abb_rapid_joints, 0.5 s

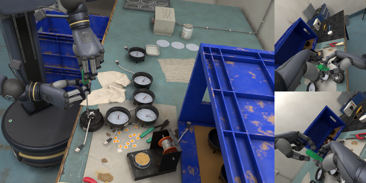R joints 64 45 -97 92 80 25 80, 596 -47 204, 8 100 0, 100 -8 1, 12, tips 16 33 124, 24 61 125, 7 60 125, -10 43 56, -22 42 51. L joints 94 13 -94 88 59 -73 72, 597 -43 249, 0 0 -100, -99 16 0, 26, tips 15 -26 124, 24 -67 126, 6 -68 125, -10 -40 66, -21 -39 59. Torso joints 694. Camera 1139 -360 743, -52 53 -67, 65 75 9
T_ROB_R: MoveAbsJ [63.8,44.8,-97.2,91.7,79.8,25.0,79.7], vmax, fine, tool0;
T_ROB_R: g_MoveTo 12.2;
T_ROB_R: Set_thumb [15.7,33.4,123.6];
T_ROB_R: Set_index [23.5,61.3,125.4];
T_ROB_R: Set_middle [6.9,59.8,124.8];
T_ROB_R: Set_ring [-9.8,42.9,56.0];
T_ROB_R: Set_little [-21.8,41.5,50.6];
T_ROB_L: MoveAbsJ [94.3,13.3,-94.0,88.2,59.2,-73.3,71.9], vmax, fine, tool0;
T_ROB_L: g_MoveTo 25.9;
T_ROB_L: Set_thumb [15.1,-26.2,124.5];
T_ROB_L: Set_index [23.5,-66.8,125.7];
T_ROB_L: Set_middle [6.1,-67.5,125.1];
T_ROB_L: Set_ring [-9.6,-40.1,66.4];
T_ROB_L: Set_little [-21.2,-39.0,59.5];
Set_torso [693.6];

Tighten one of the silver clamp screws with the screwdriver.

T_ROB_R: MoveAbsJ [63.7,44.8,-97.4,91.5,79.7,25.0,79.8], vmax, fine, tool0;
T_ROB_R: g_MoveTo 0.5;
T_ROB_R: Set_thumb [16.4,52.4,116.7];
T_ROB_R: Set_index [21.6,49.8,121.5];
T_ROB_R: Set_middle [5.9,50.0,120.0];
T_ROB_R: Set_ring [-10.0,42.7,55.9];
T_ROB_R: Set_little [-21.5,41.5,50.5];
T_ROB_L: MoveAbsJ [94.1,-6.4,-94.6,64.0,62.9,-105.8,116.8], vmax, fine, tool0;
T_ROB_L: g_MoveTo 26.3;
T_ROB_L: Set_thumb [15.3,-26.3,124.5];
T_ROB_L: Set_index [23.5,-66.7,125.7];
T_ROB_L: Set_middle [6.1,-67.6,125.5];
T_ROB_L: Set_ring [-9.7,-40.3,65.9];
T_ROB_L: Set_little [-21.4,-39.4,59.0];
